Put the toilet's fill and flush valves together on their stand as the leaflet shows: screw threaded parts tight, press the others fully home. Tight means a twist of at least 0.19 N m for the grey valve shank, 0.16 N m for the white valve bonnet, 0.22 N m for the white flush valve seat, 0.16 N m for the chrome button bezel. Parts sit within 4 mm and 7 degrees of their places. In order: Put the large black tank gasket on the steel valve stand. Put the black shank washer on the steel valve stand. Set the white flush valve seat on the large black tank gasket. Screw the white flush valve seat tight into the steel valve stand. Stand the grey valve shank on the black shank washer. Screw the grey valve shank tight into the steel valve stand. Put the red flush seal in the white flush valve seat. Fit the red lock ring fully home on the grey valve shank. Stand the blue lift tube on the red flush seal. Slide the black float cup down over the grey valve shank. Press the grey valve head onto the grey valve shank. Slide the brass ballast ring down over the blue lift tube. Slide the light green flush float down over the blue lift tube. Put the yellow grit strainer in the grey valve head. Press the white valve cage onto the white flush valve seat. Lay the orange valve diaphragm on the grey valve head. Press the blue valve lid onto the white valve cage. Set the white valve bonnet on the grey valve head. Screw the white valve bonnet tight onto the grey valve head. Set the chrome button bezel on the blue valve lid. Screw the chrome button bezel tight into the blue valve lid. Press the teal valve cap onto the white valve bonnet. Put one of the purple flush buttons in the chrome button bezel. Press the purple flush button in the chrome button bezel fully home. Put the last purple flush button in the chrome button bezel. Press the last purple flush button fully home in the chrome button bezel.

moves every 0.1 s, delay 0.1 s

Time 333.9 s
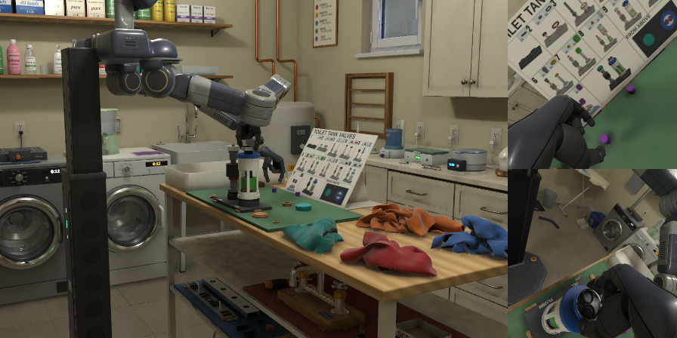C508 R496552744500600500425500566029t514516624i515578625m507543570r491540562l479539555e502514659 L521594818500600500404500471021t515479624i515428625m506457574r490460566l478461560e430501824

R499500499500552500500m500500497l500500498
R499499499501549499500m500500497r499500497l500501498
R498500500501548499500e491508486
R498500500500547500500t506513498m500500497r500501498l500501498e490530502
R499499500500549500500e488548521
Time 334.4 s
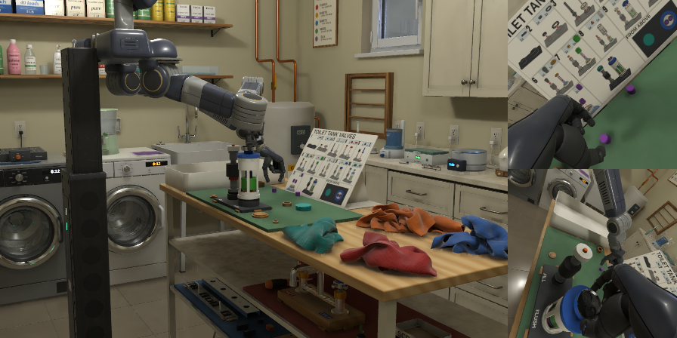C508 R496552744500600500508500600028t510517624i516577625m507544565r490540558l479540553e496516642 L521594818500600500404500471021t515479624i515428625m506457574r490460566l478461560e430501824

R500499500500553499500e494539533
R499499500500545499500t509513499m500501499r500501499l500501499
R497499501500524499500
R497499501500507500500
Rt510514499i500489499m500501500r499501499
